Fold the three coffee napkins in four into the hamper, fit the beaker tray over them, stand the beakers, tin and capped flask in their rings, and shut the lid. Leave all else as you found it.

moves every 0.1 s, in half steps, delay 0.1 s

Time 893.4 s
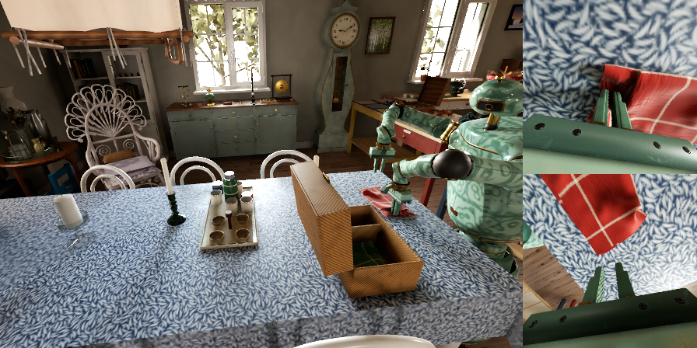C526 R651646546500600500402500517020e692579605 L646668480508600497490503599008e640579418

L502484502499500484500
L502484500499500484500
L500486500499498482500
L498488502499498480500
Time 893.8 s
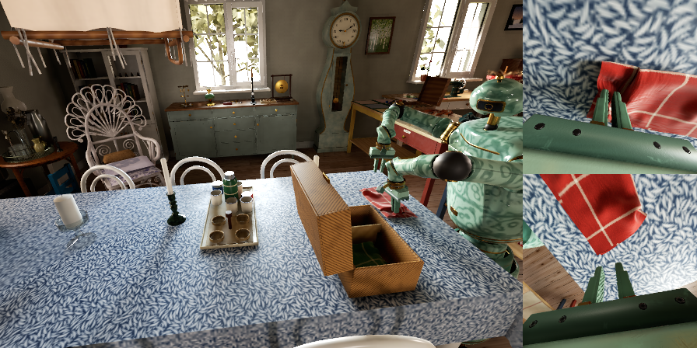C526 R651646546500600500402500517020e692579605 L647665480518598497491505599008e640579417

L500488502499498478500
L500488500497500478495
L500490500497500480500
L500494500
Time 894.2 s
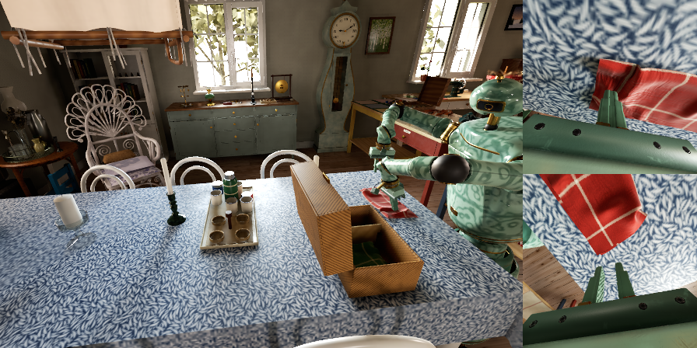C526 R651646546500600500402500517020e692579605 L646663481534594495491508599000e639582417

hold
L502498500
R502498496500504500520 L502494494500504504540
R499496486500512500500 L503480476504512510500
